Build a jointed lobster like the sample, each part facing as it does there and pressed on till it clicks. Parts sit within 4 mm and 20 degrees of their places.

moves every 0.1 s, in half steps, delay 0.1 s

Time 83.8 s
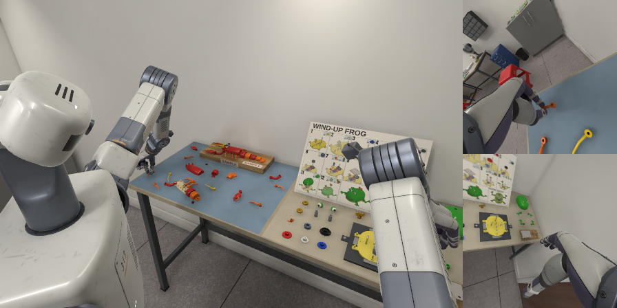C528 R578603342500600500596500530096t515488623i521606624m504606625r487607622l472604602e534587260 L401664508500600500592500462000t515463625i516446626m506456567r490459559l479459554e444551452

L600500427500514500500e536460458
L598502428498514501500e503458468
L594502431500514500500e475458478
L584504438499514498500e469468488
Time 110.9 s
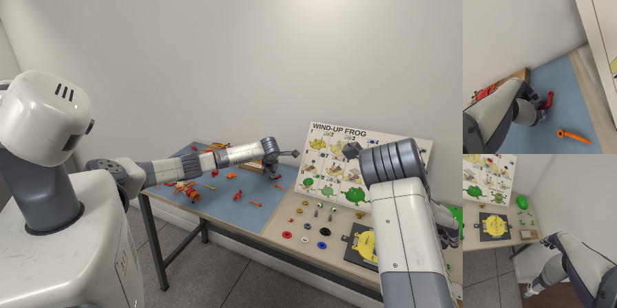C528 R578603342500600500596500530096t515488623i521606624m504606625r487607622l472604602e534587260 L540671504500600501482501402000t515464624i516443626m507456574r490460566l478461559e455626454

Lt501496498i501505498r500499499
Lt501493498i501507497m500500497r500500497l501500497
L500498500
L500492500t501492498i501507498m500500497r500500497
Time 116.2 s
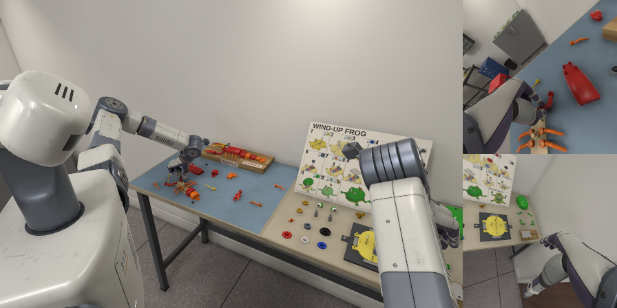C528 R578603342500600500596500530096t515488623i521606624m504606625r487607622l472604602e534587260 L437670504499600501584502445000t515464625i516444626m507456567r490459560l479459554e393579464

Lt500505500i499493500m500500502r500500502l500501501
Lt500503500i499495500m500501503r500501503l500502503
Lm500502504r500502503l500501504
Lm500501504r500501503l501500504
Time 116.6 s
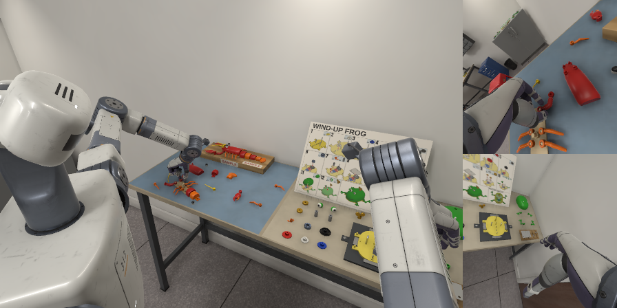C528 R578603342500600500596500530096t515488623i521606624m504606625r487607622l472604602e534587260 L437670504499600501584502445006t515468625i516438626m507457569r490460562l478461556e393579464

Ll501500502
L502500499r500500502l501500502
L502496499m499499502r500500502l500500501
L502490499
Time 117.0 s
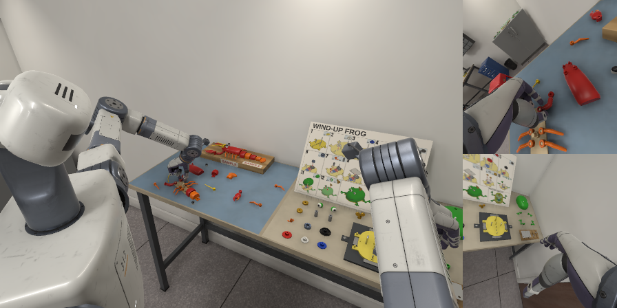C528 R578603342500600500596500530096t515488623i521606624m504606625r487607622l472604602e534587260 L437670504499600501584502445006t515468625i516438626m507457573r490460565l479461559e393579464

L500484500
L500482500
L504486493509500495500
L508492479523500485500
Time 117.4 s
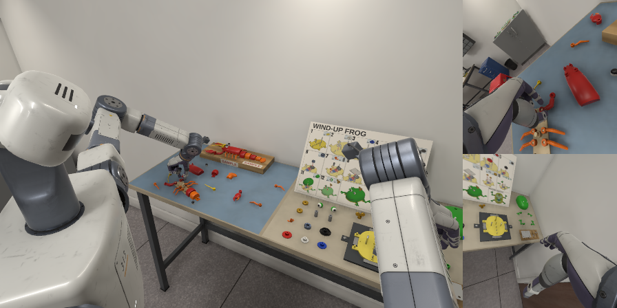C528 R578603342500600500596500530096t515488623i521606624m504606625r487607622l472604602e534587260 L437667503499600502584502445006t515468625i516438626m506456574r490460566l478461560e392576464

L509498472525500480500
hold
L502500493
hold
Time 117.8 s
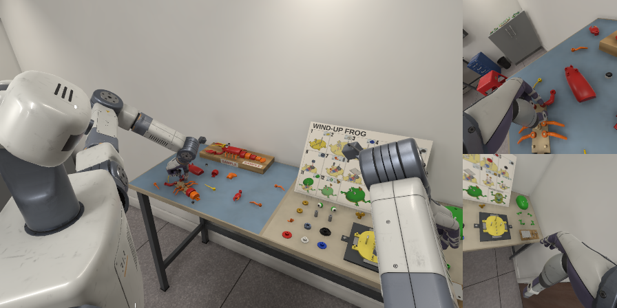C528 R578603341500600500596500530096t515488623i521606624m504606625r487607622l472604602e534587260 L439666500508599513584500445006t515468625i516438626m506456574r490460566l478461560e391572462

L502500499500500500500
hold
L500498500
hold
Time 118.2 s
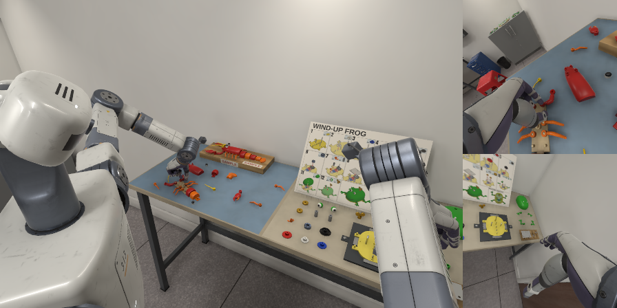C528 R578603342500600500596500530096t515488623i521606624m504606625r487607622l472604602e534587260 L439666500508599513584500445006t515468625i516438626m506456574r490460566l478461560e391572462

hold
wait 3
L500508500
L500514500
L498520501
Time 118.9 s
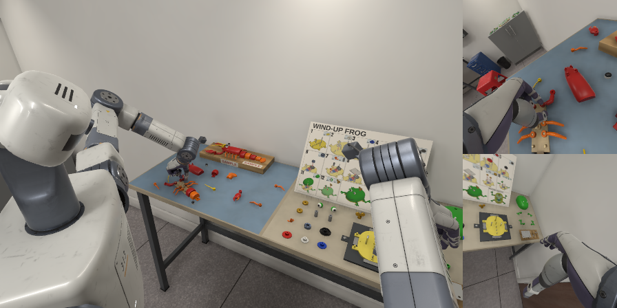C528 R578603342500600500596500530096t515488623i521606624m504606625r487607622l472604602e534587260 L439667500508599513584500445006t515468625i516438626m506456574r490460566l478461560e391573463

L498520501
hold
L502518499
hold
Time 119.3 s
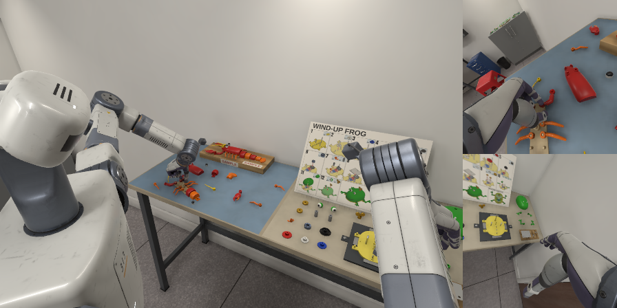C528 R578603341500600500596500530096t515488623i521606624m504606625r487607622l472604602e534587260 L438668501508599515584501446005t515468625i516440625m506456574r490460566l478461560e392574463

hold
L502506499i499498501
L501496498i499497501
L502486499
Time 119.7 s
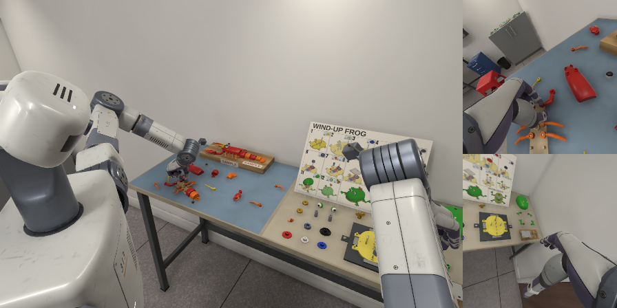C528 R578603341500600500596500530096t515488623i521606624m504606625r487607622l472604602e534587260 L439668500508599514584501445006t515468625i515439626m506456574r490460566l478461560e392573463

L505476496498504499500t500502500i499495500
L527472486498516501500i500497500
L556478471496532501500i500498500
L593488454495552504500
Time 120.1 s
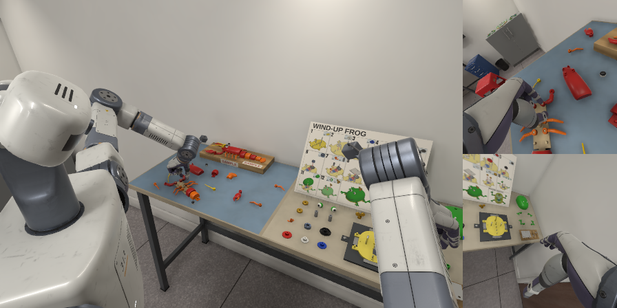C528 R578602341500600500596500530096t515488623i521606624m504606625r487607622l472604602e534587260 L445663497509599511576500435009t515470625i515435626m506456574r490460566l478461560e391572462

L619496443495568506500
L633498434496578507500
L636500431496580507500
L638500431496580507500
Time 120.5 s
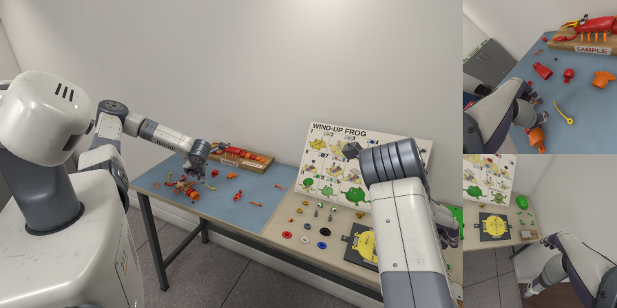C528 R578603342500600500596500530096t515488623i521606624m504606625r487607622l472604602e534587260 L467663486508600504541501409009t515470625i515435626m506456574r490460566l478461560e395587466

L638502431498580507500
L640502430498580507500e566648498
L638502431500580506500
L629500435502574506500
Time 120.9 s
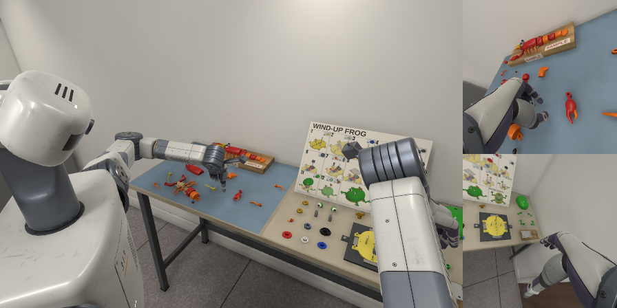C528 R578603342500600500596500530096t515488623i521606624m504606625r487607622l472604602e534587260 L492663472504600499491500400009t515470625i515435626m506456574r490460566l478461560e406615466

L614502442502566506500
L589504453502552506500
L565506466501538504500
L536504481502522501500
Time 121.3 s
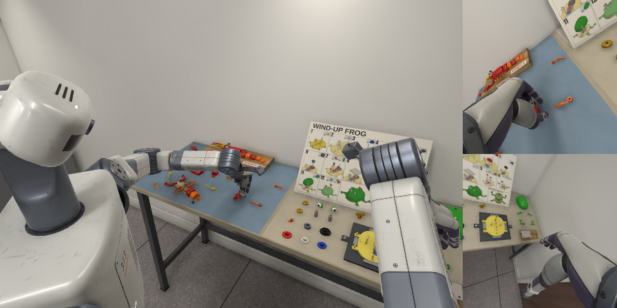C528 R578603342500600500596500530096t515488623i521606624m504606625r487607622l472604602e534587260 L510663462499600500456500410009t515470625i515435626m506456574r490460566l478461560e420626464

hold
hold
hold
hold
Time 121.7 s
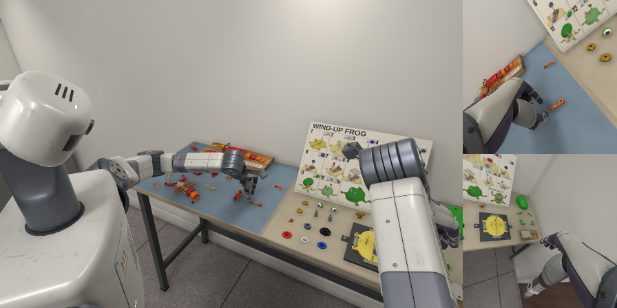C528 R578603342500600500596500530096t515488623i521606624m504606625r487607622l472604602e534587260 L512663462500600501452500412009t515470625i515435626m506456574r490460566l478461560e421627463

hold
L511512495498500499500
L519522488
L521530488
L514528492
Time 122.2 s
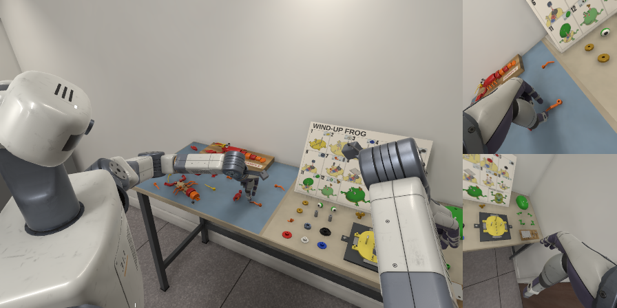C528 R578603342500600500596500530096t515488623i521606624m504606625r487607622l472604602e534587260 L514666460500600499452500412009t515470625i515435626m506456574r490460566l478461560e423629462

L507524496
L502520499
hold
hold
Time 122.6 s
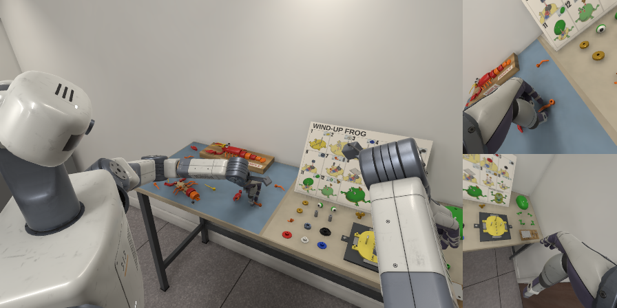C528 R578603342500600500596500530096t515488623i521606624m504606625r487607622l472604602e534587260 L516671460500600500452500412009t515470625i515435626m506456574r490460566l478461560e423631461

hold
Lt500494500i500506500
hold
Lt500494500i501507500
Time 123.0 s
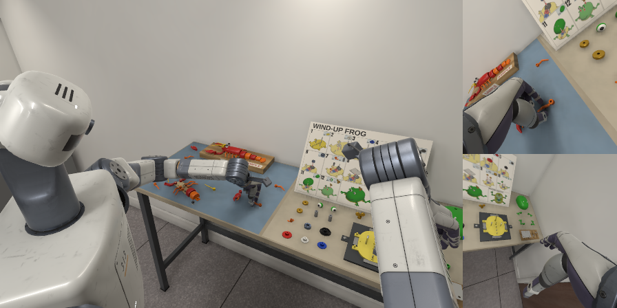C528 R578603342500600500596500530096t515488623i521606624m504606625r487607622l472604602e534587260 L516671460500600500452500412003t515466625i515440626m506456574r490460566l478461560e423631461

Lt500495500i501507500
Lt500495500i501507500
Lt500495500i501507499
L500498500t500497498
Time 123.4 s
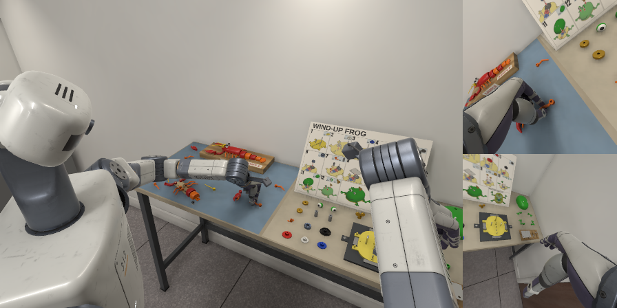C528 R578603342500600500596500530096t515488623i521606624m504606625r487607622l472604602e534587260 L516670460500600500452500412000t515463625i516445627m506456574r490460566l478461560e423631461

L500492500t501493497i501508497m500500497r500499498l501500498
L500484500i501507497r500500497
L500478500t501491498i501508498m500500497r500500497l501500497
L500480500m500500497r500500497
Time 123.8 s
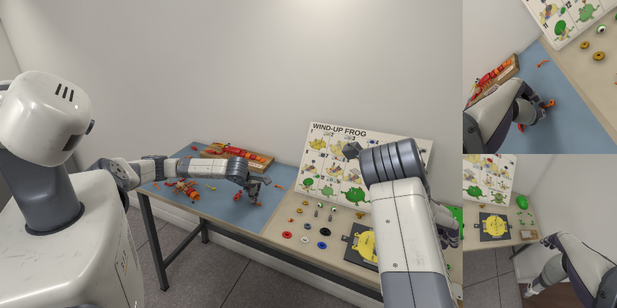C528 R578603342500600500596500530096t515488623i521606624m504606625r487607622l472604602e534587260 L515668460500600500452500412000t515462625i516445626m506456571r490460563l479461557e424630461

L500488500m500500497r500500497l500500498
hold
Li502509497m501500497r500499498l500499498
hold
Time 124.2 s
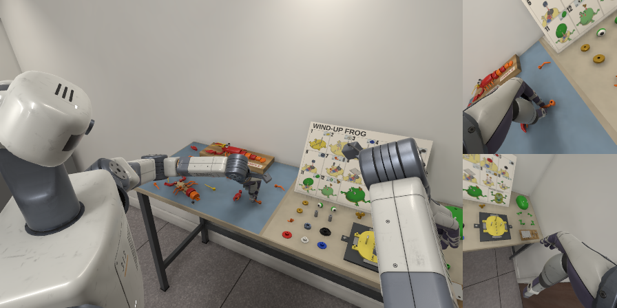C528 R578603342500600500596500530096t515488623i521606624m504606625r487607622l472604602e534587260 L515667460500600500452500412000t515462625i516446626m506456568r490460561l479460555e424630462

hold
hold
Lr500499499l500500499
L501500498
hold
